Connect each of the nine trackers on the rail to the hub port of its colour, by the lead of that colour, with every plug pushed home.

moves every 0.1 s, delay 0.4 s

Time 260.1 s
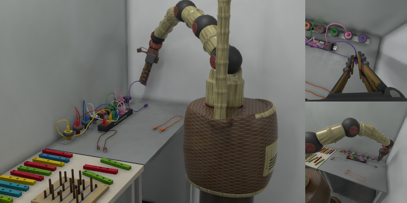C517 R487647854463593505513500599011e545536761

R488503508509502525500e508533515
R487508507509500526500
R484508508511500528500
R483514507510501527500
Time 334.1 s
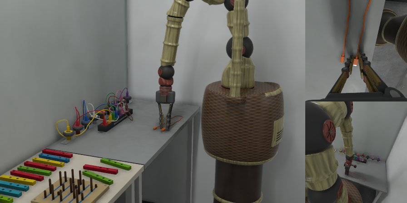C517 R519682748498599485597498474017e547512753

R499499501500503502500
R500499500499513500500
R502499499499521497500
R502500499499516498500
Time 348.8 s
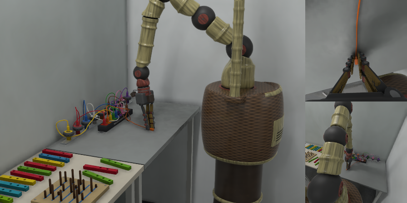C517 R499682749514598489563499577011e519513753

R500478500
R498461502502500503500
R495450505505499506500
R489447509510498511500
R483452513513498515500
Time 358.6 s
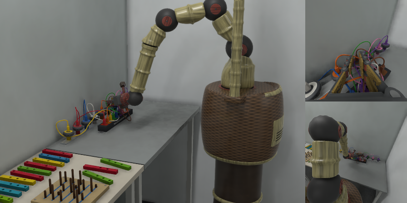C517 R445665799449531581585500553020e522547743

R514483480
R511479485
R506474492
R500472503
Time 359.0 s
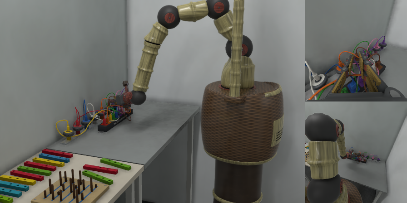C517 R451661791449531581585500553020e524543738

R494475513
R490481520
R488488523
R488498523
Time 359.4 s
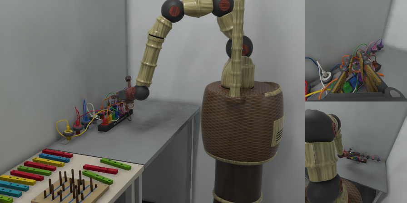C517 R454652785449531581585500553020e529535734

R489509520
R492518515
R496524509
R499528505
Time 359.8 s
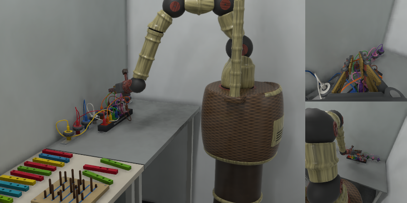C517 R449646794450531581585500553020e530530738

R500528502
R501523501
R502516500
R502508500
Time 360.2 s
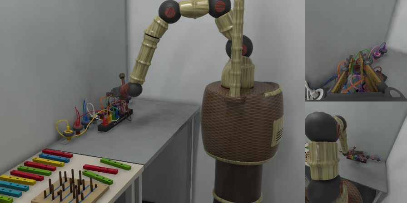C517 R445653799450531581585500552020e526537742

R502503500
hold
hold
R499500504500500499500
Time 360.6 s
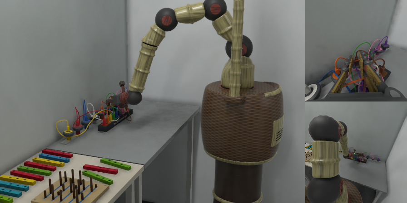C517 R445664800450530581585500553020e522546743

R497501507
R496502509499500499500
R496503510
R497502509
R498501506
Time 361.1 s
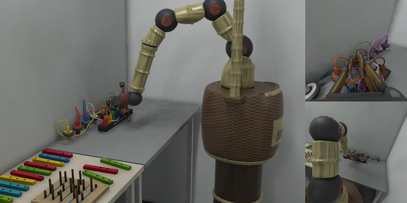C517 R445665800450531581585500553020e521547743

R499498503
hold
R501498501500500500490
R502498501500500500490
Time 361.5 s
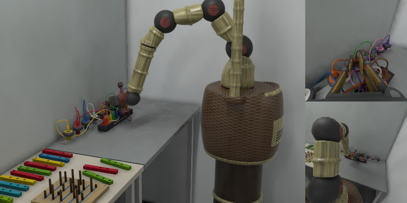C517 R443667804450532581585499553020e520549746

R502498501500500500490
hold
R501499501500500500491
R501498500500500500493
R501498500500500500494
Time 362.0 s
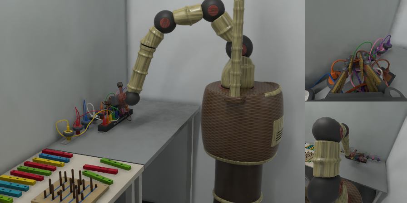C517 R442667804450532581585499553020e520549746

R501498500500500500494
R501498500500500501494
hold
hold
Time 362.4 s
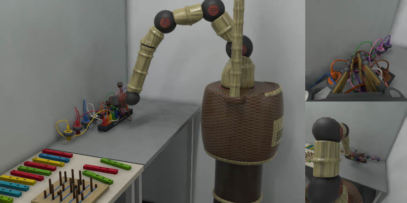C517 R442667805450532581585499553012e520549746

R500498500500500500500
hold
hold
R501496500
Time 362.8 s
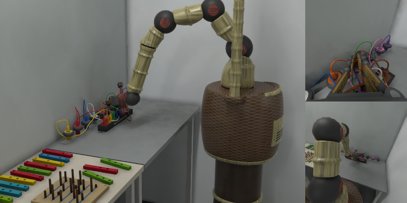C517 R442667805450532581585499553011e520549746

R501493500
R501491500
R501488500
R501484500
R501483500
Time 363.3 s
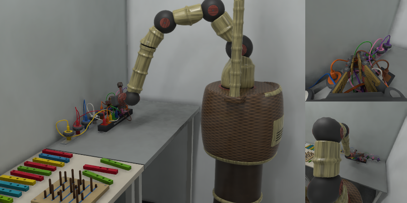C517 R442667805450532581585499553011e520549746

R503491500
R501493501
R500495501
R501497501
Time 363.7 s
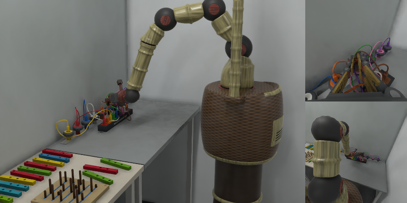C517 R442663804450532581585499553011e521546746

hold
hold
R502498500
R503497500
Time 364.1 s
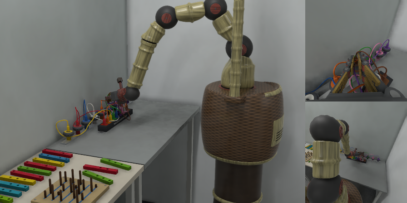C517 R442661805450532581585499553011e522544746

R507494498
R512490496
R517484494
R519480493
R515476495
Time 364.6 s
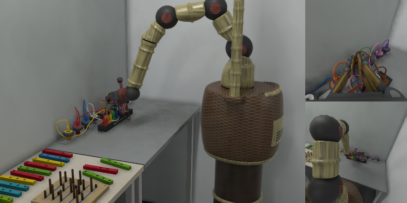C517 R442660804450532581585499553011e522543746

R508475498
R497479502
R489485505
R485492508
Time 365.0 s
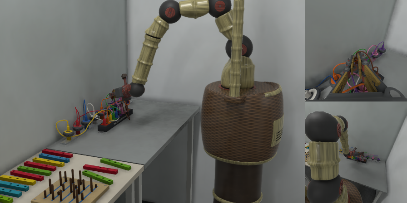C517 R448655802450532580585499553011e526537745

R486497508
R490499505
R495499502
R499500501
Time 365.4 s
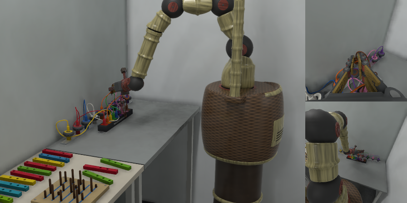C517 R446647803450532581585499553011e529531745

hold
hold
hold
R503503500500500499500
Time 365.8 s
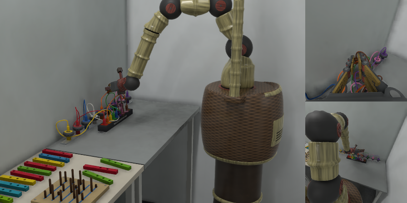C517 R442647804450532581585499553011e527532746

R504507500500500498500
R504509499
R503508499
R501508500
R500508501
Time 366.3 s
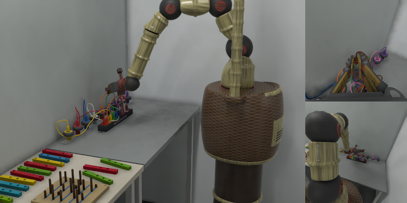C517 R443649805451532581585498553011e527533746

R498507501
R497507501
R496506502
R495505503
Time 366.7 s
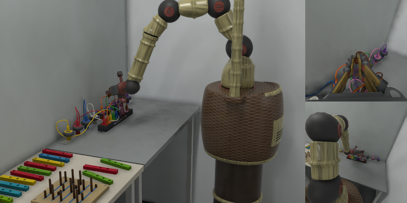C517 R443653804451533581585497553011e525536746

R496506503
R499508502
R501509500
R502510500
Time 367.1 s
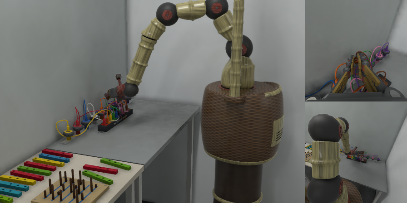C517 R441657805451532581585497553011e523540746

R502508500
R504506499
R507502498
R510499497
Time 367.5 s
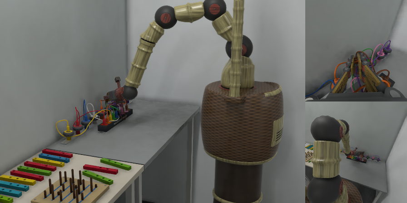C517 R440661805451533581585497553011e521544747

R510498497
R509498497
R503498499
R497498502
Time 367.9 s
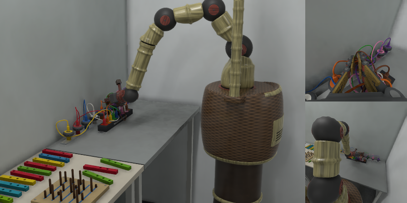C517 R441664805451533581585497553011e521546746

R496499503
hold
R501498500
hold
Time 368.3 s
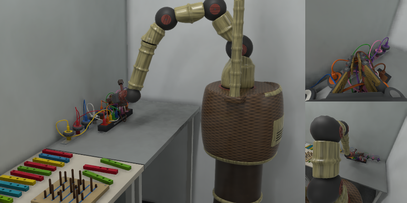C517 R444664804451533581585497553011e522545746

hold
hold
R501499502498500499500
R501501502496500499500
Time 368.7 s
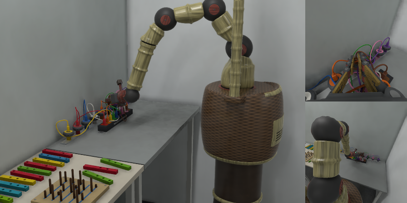C517 R442664804451533581585497553011e521546746

R501502502
R501502501
R501502500
R502502500
R502504500
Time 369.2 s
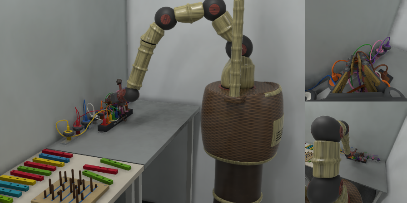C517 R442664805451535580585498553011e521545747

R503506500
R503508500
R503511500
R503512500
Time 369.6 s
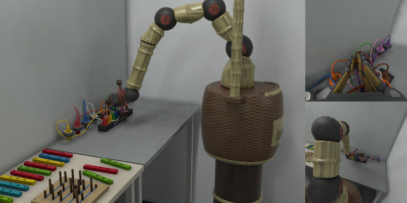C517 R442666805451536580585498553011e521546747

R503513500
R503513500
hold
hold
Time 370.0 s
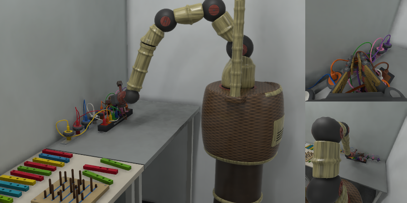C517 R442667805451534580585499553011e520548747

R502504500
R501499501498499499510
R501498501498499499509
hold
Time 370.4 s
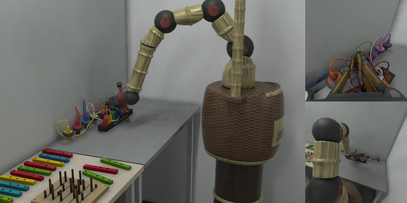C517 R442668805451534580585498552011e520549747

hold
hold
hold
R503498500
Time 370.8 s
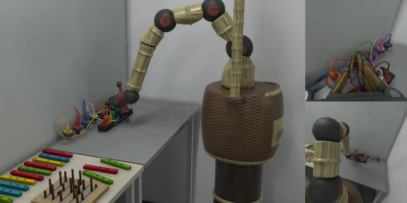C517 R442668805451536579585498553014e520548747

R504497497
R505495493
R508492488
R512489483
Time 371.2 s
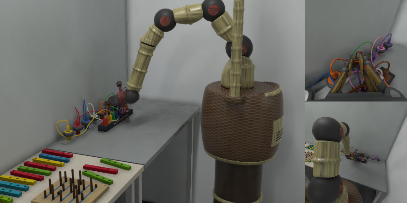C517 R442668805451536579585498553020e520547747

R516485477
R519483473500500500530
R522482470
R524481469
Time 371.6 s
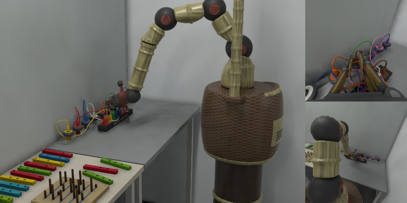C517 R444666801451536579585498553020e521545745

R523481469
R522482472500501500500
R518486479
R513491487
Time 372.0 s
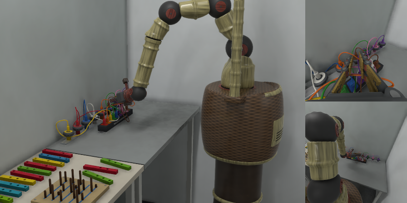C517 R452659790450536579584498554020e526538738

R507495494
R504497498
R502497499
hold
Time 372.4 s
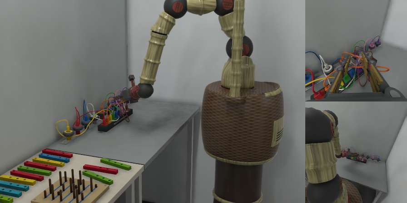C517 R460653779451536579585498553042e531530730

hold
hold
R502498501498500500530
R502498501495500500500
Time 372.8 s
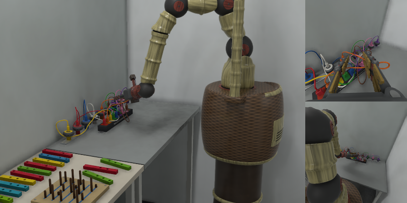C517 R461653778451536579585498553050e532529729

R502496501492500497500
R502495501490500494500
R502493501488500492500
R503493501486500492500
R502492501485500491500
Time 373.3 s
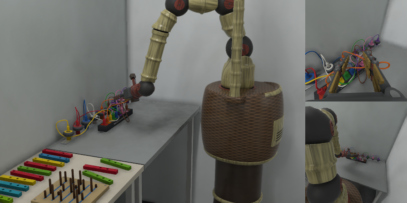C517 R462653778451540578585500553050e533528729

R502492501485500491500
R502491502485500491500
R503490502485500490500
R502489502485500490500
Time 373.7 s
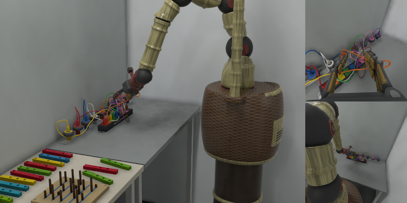C517 R462651778457558569585500553069e538517734

R502489502485500490500
R502489503485501491500
R502487503485501491500
R503488502487500491500
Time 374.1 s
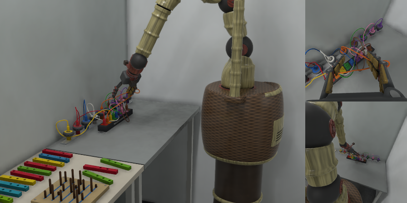C517 R462648779465575556585500553079e542506740

R503489502489499492500
R504492501492500494500
R503494501494500496500
hold
